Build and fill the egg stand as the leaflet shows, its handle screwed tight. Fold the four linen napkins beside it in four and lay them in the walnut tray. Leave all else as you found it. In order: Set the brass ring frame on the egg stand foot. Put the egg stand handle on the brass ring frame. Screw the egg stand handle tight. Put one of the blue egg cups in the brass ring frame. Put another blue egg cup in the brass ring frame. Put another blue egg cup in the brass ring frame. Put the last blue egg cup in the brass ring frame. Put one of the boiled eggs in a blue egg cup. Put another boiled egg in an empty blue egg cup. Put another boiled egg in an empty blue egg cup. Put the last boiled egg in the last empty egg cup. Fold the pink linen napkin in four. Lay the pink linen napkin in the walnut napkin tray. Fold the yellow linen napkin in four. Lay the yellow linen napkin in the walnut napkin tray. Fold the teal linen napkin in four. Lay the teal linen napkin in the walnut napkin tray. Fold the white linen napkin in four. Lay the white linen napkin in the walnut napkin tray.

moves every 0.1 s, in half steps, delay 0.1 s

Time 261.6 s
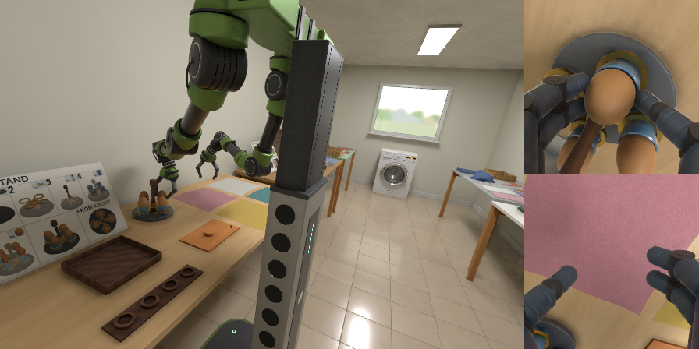C515 R435608597500600500600500505061t500461645i512539647m488538646e507570533 L391621541474596493597526494037t500528646i512473646m488474646e434540475

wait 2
Lt500497499i500502499m500502499
Lt500499500i500501500m500501500
L502498497t500502500i500498500m500498500
Lt500503500i500497500m500497500
Lt500504500i500496500m500496500
Lt500508500i500492500m500492500
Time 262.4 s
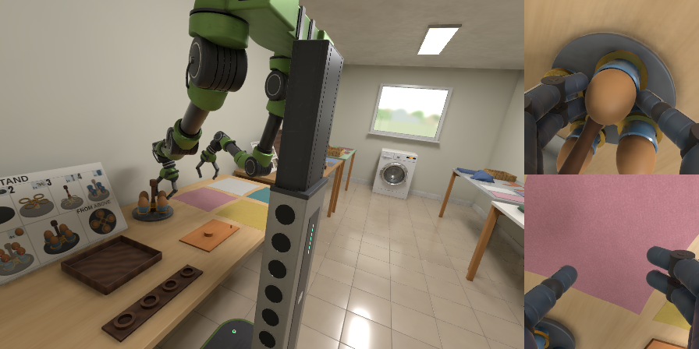C515 R435608597500600500600500505061t500461645i512539647m488538646e507570533 L392621541474596493597526494042t500531646i512471646m488472646e434540475

Lt500508500i500492500m500491500
hold
hold
Lm500498500
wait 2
L500492500
L501486506
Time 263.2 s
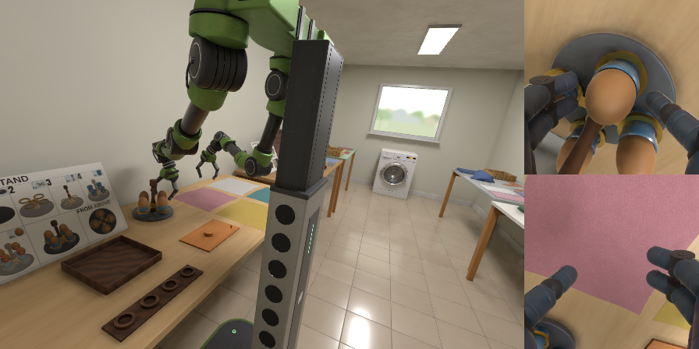C515 R435608597500600500600500505061t500461645i512539647m488538646e507570533 L392621541474596493597526494059t500539646i512463646m488463646e434540475

L504472515
L510462524500496500500
L520454531501484498500
L527450535503472495500
L533456534504464493500
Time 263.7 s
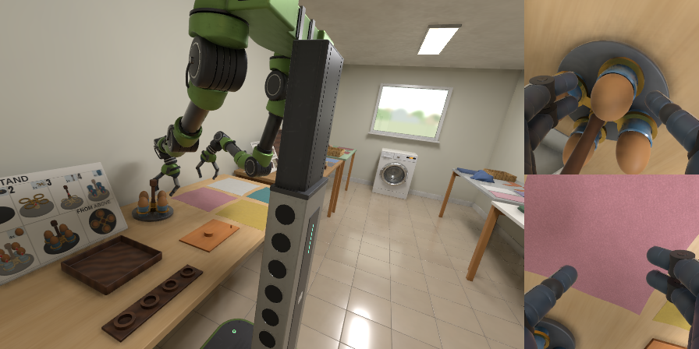C515 R435608597500600500600500505061t500461645i512539647m488538646e507570533 L393616545474596492597525497059t500539646i512463646m488463646e434538478

L533464530504460493500
L533476520504460493500
L530484513507458493500
L530490506507460493500
Ri500499500 L529492503507460493500
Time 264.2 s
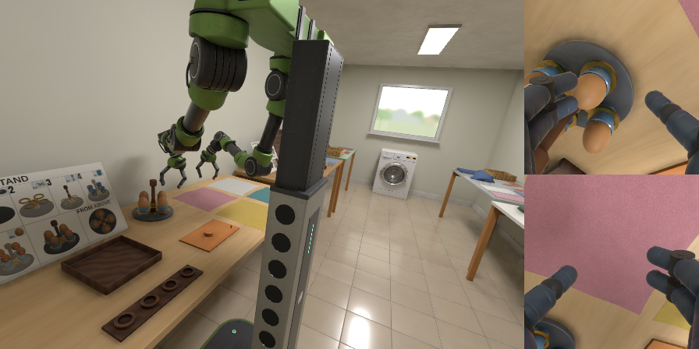C515 R435608597500600500600500505061t500461645i512539647m488538646e507570533 L399609551482598489595521525059t500539646i512463646m488463646e436538478

R503498502500498500500 L531494501507460493500
R508498510500496500500t500503500i500497500m500497500 L532494500507458493500
R518498524502492501500t500504500 L532496500507458493500
R527498535502486501500t500503500i500497500 L531496501506460494500t500499500i500501500m500501500
R537498549500482500500t500505500i500495500m500495500 L528496502506460494500
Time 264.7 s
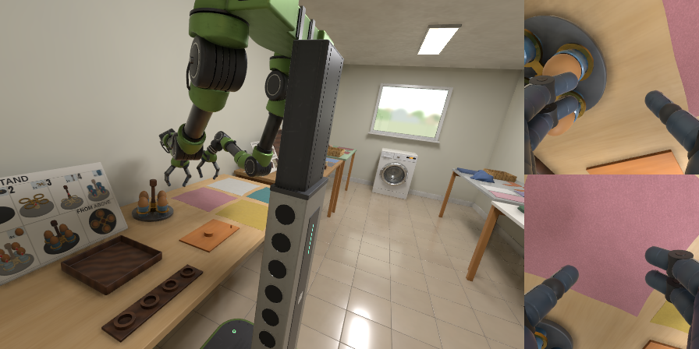C515 R436608599500600500600500507057t500462645i512537647m488537646e507570534 L406608552490599489584514553059t500539646i512463646m488463646e440545473

R542498560500478500500t500505500i500495500m500495500 L525498502506460494500i500501500m500500501
R540498558500478500500i500495500m500495500 L522498500508458496500t500496499i500503500m500503500
R536496551500480500500t500505500i500495500m500495500 L517498500507460497500t500497500i500503500
R527498535500486500500t500501500i500499500m500499500 L516498498507460500500t500497500i500502500
R518496524500490500500t500504499i500496499m500497499 L514498500507460500500t500495500i500504500m500504500
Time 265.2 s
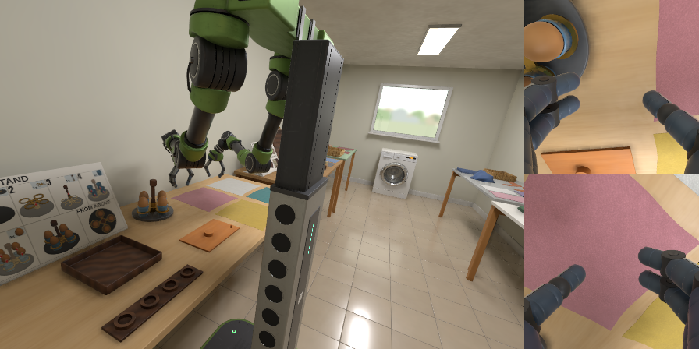C515 R444608611499600500598501521045t500469645i512531647m488531646e507567542 L411608553497600492564509576054t500536645i512465646m488465647e444551468

Rt500501500i500498500m500498500 L516500498507458500500t500499500i500501500m500501500
R505496503t500504500i500496500m500497500 L514498500508458498500t500496500i500504500m500503500
Rt500507499i500494499m500495500 L514498500508458498500m500503500
Rt500501500i500498500m500499500 L513498499507460500500i500502500m500502500
Rt500498500i500502500 L513498499507464500500t500494499i500505499m500505499
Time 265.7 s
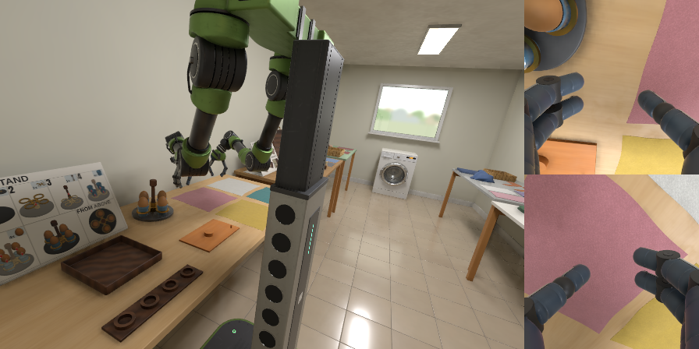C515 R447608614499600499597501526036t500473645i512526647m488527646e506566544 L414608553499600496539504592046t500532645i512468647m488468646e448557462

Rt500496501 L511498498506468499500t500499500i500501500m500501500
L508498498506476499500t500496500i500503500m500503500
Ri500501500 L506500499503484499500t500501501
Lt500497500
Lt500501500
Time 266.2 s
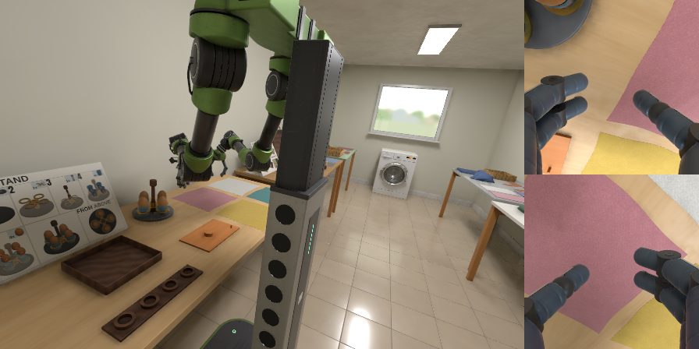C515 R447608614500600499597501526039t500471645i512528646m488527646e506566544 L416608554501600500518500598039t500528645i512472646m488472646e451560459

Lt500501500
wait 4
R501498496
R499498494
hold
hold
hold
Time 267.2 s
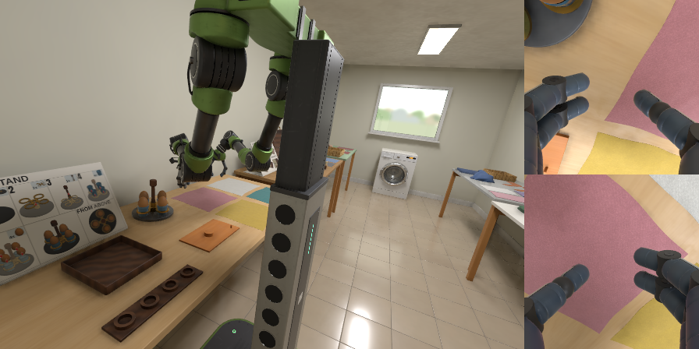C515 R446608614500600499597501526039t500471645i512528646m488527646e506566544 L416608554501600500517500599039t500529645i512472646m488472646e451560459

hold
R501498496 L501498496
B500499500
R500498493 L498498492 B500498500
R498498492 L498498492 B500497500
R497498491 L497498491 B500497500
R495498489 L498498489 B500496500
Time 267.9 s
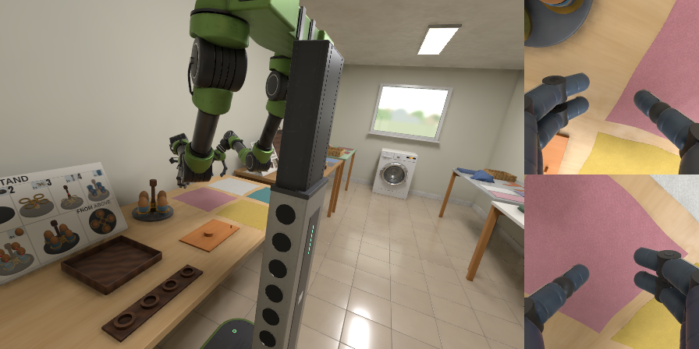C515 R446608613500600499597501526039t500471645i512528646m488527646e507567544 L416608554501600500517500599039t500529645i512472646m488472646e452560459

R496498488 L496498488 B500495500
R496498485 L496498485 B500494500
R496498485 L494498484 B500493500
R494498484 L493498481 B500493500
R493498481 L492498480 B500492500
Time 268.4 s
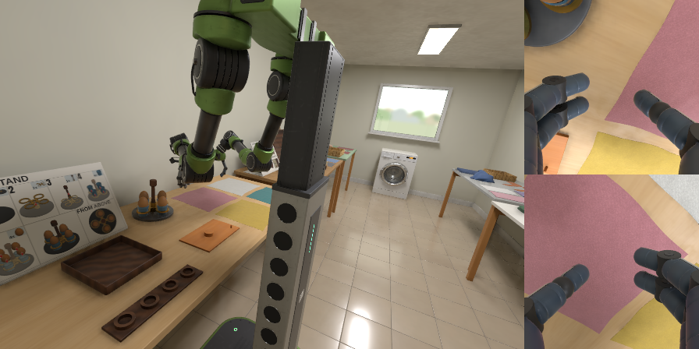C515 R446608614500600500597501526039t500471645i512528646m488527646e508567545 L416608554501600500517500599039t500529645i512472646m488472646e453561460

R490498479 L490498479 B500491500
R490498476 L490498479 B499490500
R490498476 L491500477 B499490500
R490498476 L490500476 B500490500
R489496473 L489498473 B500489500
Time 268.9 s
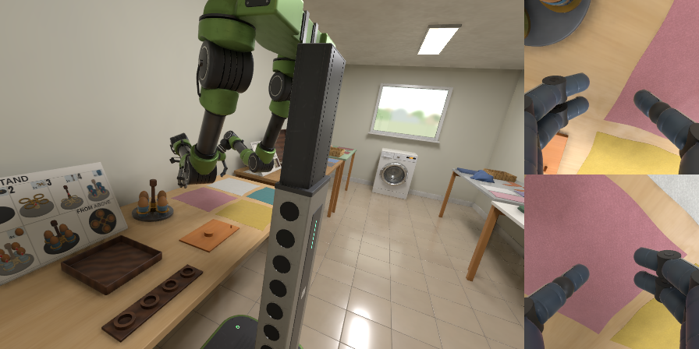C515 R447608614500600500597500526039t500471645i512528646m488527646e510568547 L416608554500600500517500599039t500529645i512472646m488472646e455562461

R487498472 L487498472 B500488500
R488500471 L487498472 B500487501
R488498471 L488498471 B500487501
R487498469 L487500469 B499486500
R485498468 L484498467 B499486500
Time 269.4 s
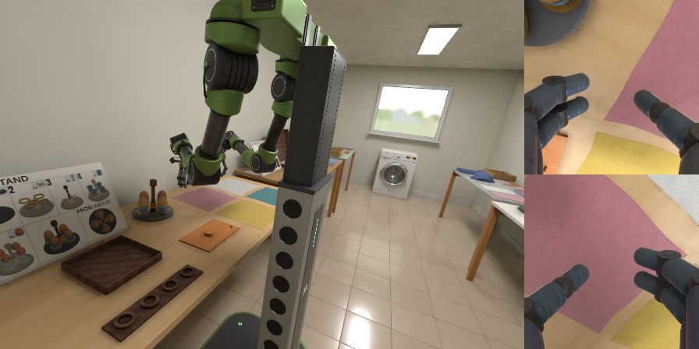C515 R447608614500600499597501526039t500471645i512528646m488527646e513569550 L416608554501600500516500599039t500529645i512472646m488472646e458564463

R486498467 L484498467 B500485500
R485498466 L485498466 B500485500
R483498464 L483500464 B500484500
R483498464 L483500464 B500484500
R482498462 L484498463 B500484500
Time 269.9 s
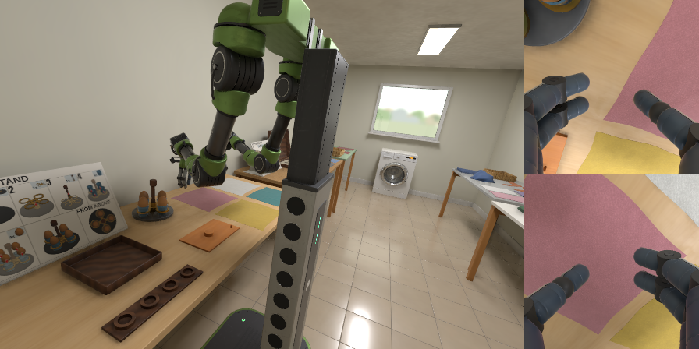C515 R447608614500600500597500526039t500471645i512528646m488527646e517570553 L416608554501600500516500599039t500529645i512472646m488472646e462565466

R482498462 L482498462 B499484500
R482498462 L482498462 B499483500
R482498462 L482498462 B500482500
R482498462 L482498462 B500482500
R481498461 L481500461 B500482500
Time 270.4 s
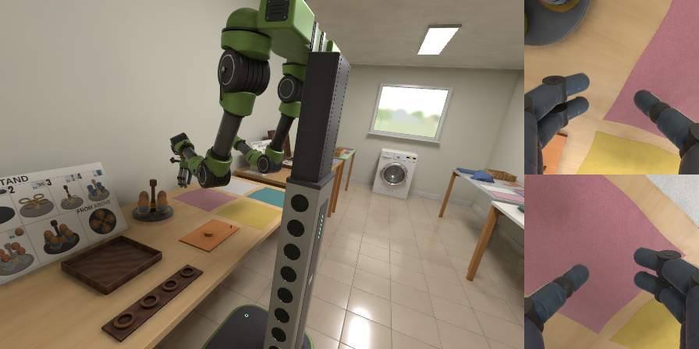C515 R447608614500600500597500526039t500471645i512528646m488527646e522571557 L417608555500600500516500599039t500529645i512472646m488472646e466567470

R481498461 L479500459 B499482500
R482498459 L480498458 B500482501
R482498459 L482498459 B500482501
R482498459 L482498459 B500482500
R480498458 L481500461 B499481500
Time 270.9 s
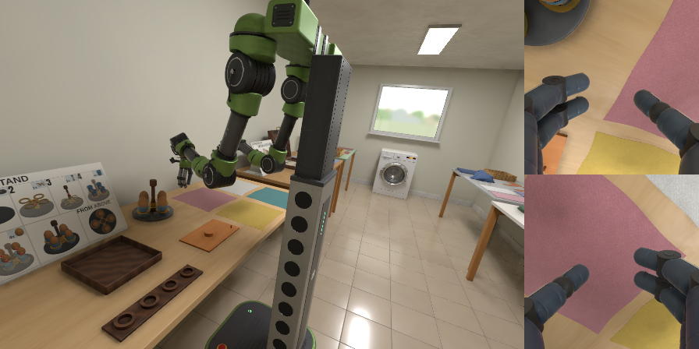C515 R447608614500600500597500526039t500471645i512528646m488527646e527571562 L417608554501600500516500599039t500529645i512472646m488472646e470568474

R482498459 L481500461 B499481500
R482498459 L482500459 B500481500
R482500459 L482498459 B500482500
R479500459 L479498459 B500482500
R479498459500502500500 L479498459 B499482500
